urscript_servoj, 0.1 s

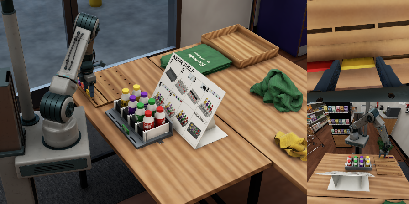R joints -58 51 21 100 -29 35 76, 206 506 24, 0 0 -100, 35 -94 0, 60. Torso joints 566. Base. Camera 150 -1624 1438, 15 80 -58, 98 -19 0
servoj([-1.0146, 0.8875, 0.3749, 1.7382, -0.5092, 0.6157, 1.3282])
rq_move(115)
set_torso([0.566])
set_base([0.000, 0.000, 0.0000])

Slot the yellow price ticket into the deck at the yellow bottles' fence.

servoj([-1.0171, 0.8963, 0.3695, 1.7351, -0.5124, 0.6083, 1.3294])
